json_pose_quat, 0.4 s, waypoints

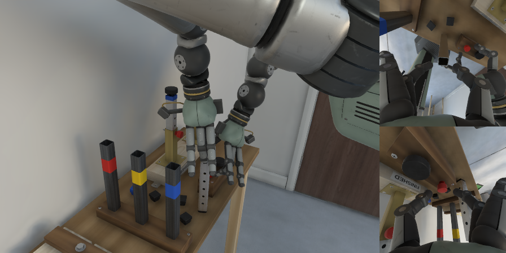R 417 101 85, 5 49 -87, -99 11 0, 42, tips 0 -31 145, 23 102 130, 0 29 146, -23 102 130. L 365 181 195, -13 -12 -98, 71 -70 -1, 40, tips 0 30 145, 23 -98 133, 0 -28 147, -23 -98 133. Base. Camera -89 600 587, 69 -56 -47, -62 -79 3
{"right": {"position": [0.417, 0.101, 0.085], "rotation": [0.191, -0.643, 0.721, 0.173], "gripper": 0.042, "thumb": [0.000, -0.031, 0.145], "index": [0.023, 0.102, 0.130], "middle": [0.000, 0.029, 0.146], "ring": [-0.023, 0.102, 0.130]}, "left": {"position": [0.365, 0.181, 0.195], "rotation": [0.032, 0.919, 0.385, -0.082], "gripper": 0.040, "thumb": [0.000, 0.030, 0.145], "index": [0.023, -0.098, 0.133], "middle": [0.000, -0.028, 0.147], "ring": [-0.023, -0.098, 0.133]}, "base": [0.000, 0.000, 0.000]}

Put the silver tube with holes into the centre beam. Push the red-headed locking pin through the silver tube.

{"right": {"position": [0.417, 0.102, 0.075], "rotation": [0.188, -0.646, 0.720, 0.170], "thumb": [0.000, -0.030, 0.145], "index": [0.023, 0.103, 0.129], "middle": [0.000, 0.029, 0.147], "ring": [-0.023, 0.103, 0.129]}, "left": {"position": [0.364, 0.181, 0.165], "rotation": [0.031, 0.919, 0.385, -0.081], "thumb": [0.000, 0.030, 0.144], "index": [0.023, -0.103, 0.128], "ring": [-0.023, -0.103, 0.128]}}
